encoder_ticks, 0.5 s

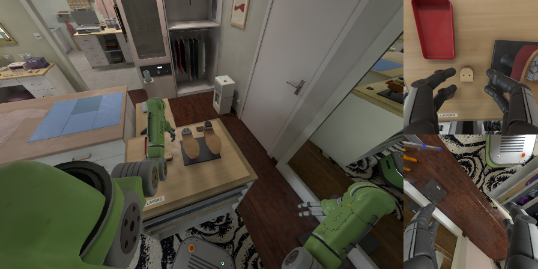R joints 33 -4 40 80 114 155 -9, 423 -420 99, 0 0 -100, 0 100 0, 126, tips 18 -74 147, 18 74 147, -18 74 147, -18 -74 147. L joints 26 52 -27 93 106 164 -155, 553 428 158, 0 0 -100, 58 -82 0, 55, tips 18 36 147, 18 -36 146, -18 -36 147, -18 36 146. Torso joints 805. Base. Head 20 47. Camera 109 28 797, 64 23 -73, 34 -94 0
2427,2002,2500,2954,3348,3808,1945,126,18,-74,147,18,74,147,-18,74,147,-18,-74,147,2346,2644,1739,3109,3250,3918,280,55,18,36,147,18,-36,146,-18,-36,147,-18,36,146,805,0,0,2048,2275,2582

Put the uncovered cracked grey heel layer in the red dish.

2427,2022,2468,2983,3301,3861,1897,126,18,-74,147,18,74,147,-18,74,147,-18,-74,147,2322,2709,1735,3048,3239,3928,287,66,18,41,147,18,-42,146,-18,-42,147,-18,42,146,800,0,0,2048,2274,2582
